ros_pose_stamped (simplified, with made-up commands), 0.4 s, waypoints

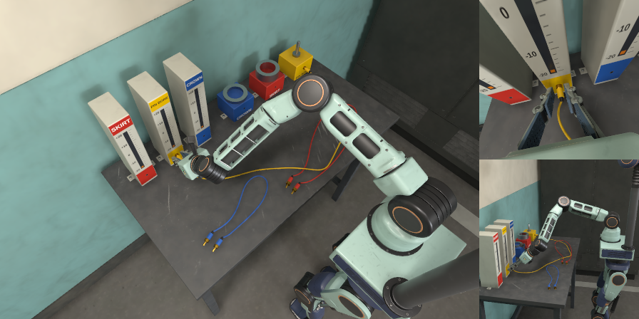R 694 261 68, 76 0 -65, 0 -100 0, 26. Base. Camera 83 503 1054, 40 -34 -85, -66 -75 -1
pose: {position: {x: 0.6941, y: 0.2610, z: 0.0680}, orientation: {x: -0.910, y: -0.002, z: -0.415, w: 0.000}}
gripper: {position: 0.0256}
base: {forward: 0.0000, left: 0.0000, turn_left: 0.000}

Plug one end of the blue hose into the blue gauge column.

pose: {position: {x: 0.6248, y: 0.2606, z: 0.1150}, orientation: {x: -0.898, y: -0.143, z: -0.412, w: 0.065}}
base: {forward: 0.0003, left: 0.0000, turn_left: 0.000}
